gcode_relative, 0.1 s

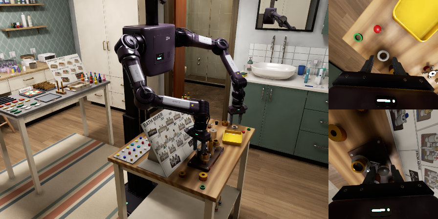R 454 -88 64, 0 0 -100, -98 18 0, 44. L 450 396 42, 0 0 -100, -62 -79 0, 53. Base. Camera 1047 -1119 814, -58 71 -40, 78 63 -1

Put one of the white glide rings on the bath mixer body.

T1 G91 G1 X0.1 Y-0.7 Z0.2 A-0.1 B-0.4 C12.2 S44.1
